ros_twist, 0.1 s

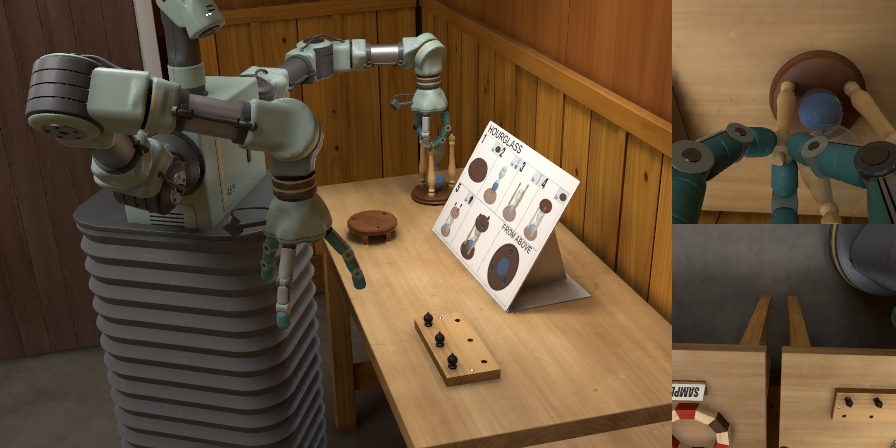R 361 -376 1119, 0 0 -100, 0 100 0, 142, tips 0 -82 147, 71 41 147, -71 41 147. L 333 680 964, 3 -4 -100, -85 53 -5, 8, tips 0 10 144, 13 -7 145, -10 -5 145. Base. Camera 751 -1375 1710, -29 86 -42, 95 29 -6

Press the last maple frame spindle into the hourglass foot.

right_twist: {linear: {x: 0.000, y: 0.000, z: 0.000}, angular: {x: 0.00, y: 0.00, z: 0.00}}
right_gripper: {position: 0.142}
right_thumb: {thumb_x: 0.000, thumb_y: 0.000, thumb_z: 0.000}
right_index: {index_x: 0.000, index_y: 0.000, index_z: 0.000}
right_middle: {middle_x: 0.000, middle_y: 0.000, middle_z: 0.000}
left_twist: {linear: {x: -0.004, y: -0.001, z: 0.013}, angular: {x: 0.00, y: 0.00, z: 0.00}}
left_gripper: {position: 0.000}
left_thumb: {thumb_x: 0.000, thumb_y: 0.273, thumb_z: 0.190}
left_index: {index_x: 0.354, index_y: -0.194, index_z: 0.312}
left_middle: {middle_x: -0.341, middle_y: -0.180, middle_z: 0.319}
cmd_vel: {linear: {x: 0.000, y: 0.000}, angular: {z: 0.00}}
